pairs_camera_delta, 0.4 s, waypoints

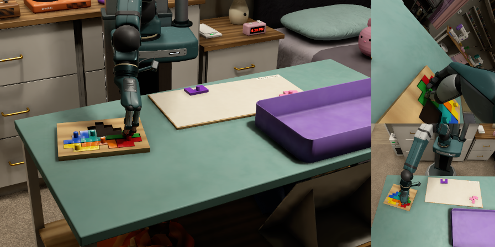R -151 16 1464, -18 89 42, 23 46 -86, 6, tips 15 35 125, 24 55 125, 6 57 125. Camera 712, 1 -89 -45

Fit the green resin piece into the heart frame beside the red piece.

position x=+6 y=-21 z=-1 rotation rx=-0.1 ry=-0.1 rz=-0.4 grip=+14 thumb thumb_x=+0 thumb_y=-7 thumb_z=+0 index index_x=+0 index_y=+8 index_z=+0 middle middle_x=+0 middle_y=+7 middle_z=+0
